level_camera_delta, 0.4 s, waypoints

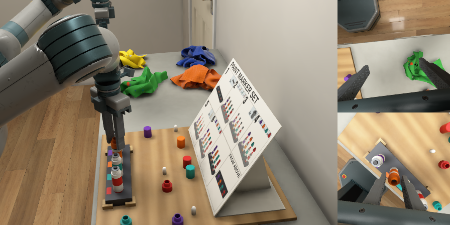R -182 629 916, 0 100 0, 69 0 -73, 39. L -255 502 1347, 0 100 0, -16 0 99, 128. Camera 746, -2 50 86, 100 4 0

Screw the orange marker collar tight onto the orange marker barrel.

R500499499500382500500 L500500500500500500500
